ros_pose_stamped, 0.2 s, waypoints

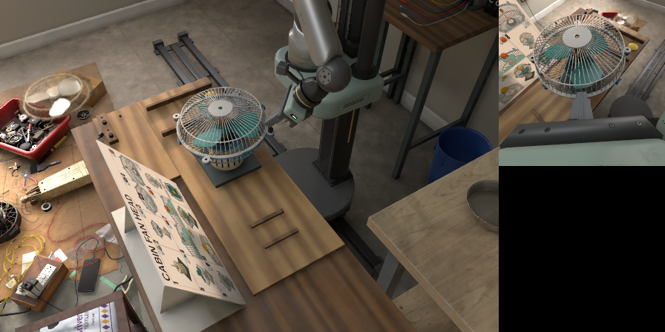R 353 301 1021, 48 -44 -76, -67 -74 0, 0. Base. Camera 744 1024 1797, -27 -60 -76, -89 45 -4
pose: {position: {x: 0.3528, y: 0.3007, z: 1.0206}, orientation: {x: 0.876, y: -0.339, z: 0.320, w: 0.125}}
gripper: {position: 0.0000}
base: {forward: 0.0000, left: 0.0000, turn_left: 0.000}

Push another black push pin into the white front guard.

pose: {position: {x: 0.3529, y: 0.2998, z: 1.0296}, orientation: {x: 0.876, y: -0.340, z: 0.317, w: 0.127}}
gripper: {position: 0.0280}
base: {forward: 0.0000, left: 0.0000, turn_left: -0.001}
